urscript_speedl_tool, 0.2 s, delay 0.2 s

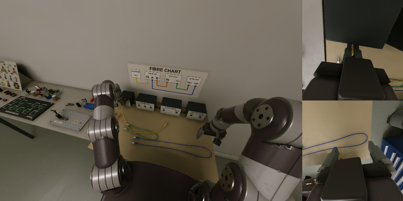R 337 592 269, 0 100 0, 97 0 -24, 94. L -250 672 620, 5 98 21, 97 0 -24, 11. Base. Camera 1605, 0 71 71, 100 0 0

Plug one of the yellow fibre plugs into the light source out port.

speedl(in_tool([-0.002, 0.000, -0.001, 0.00, 0.00, 0.00]), a=5) # right
rq_move(0) # right
speedl(in_tool([0.055, 0.000, 0.011, 0.02, 0.06, 0.00]), a=5) # left
rq_move(255) # left
set_base([0.000, 0.000, 0.00])
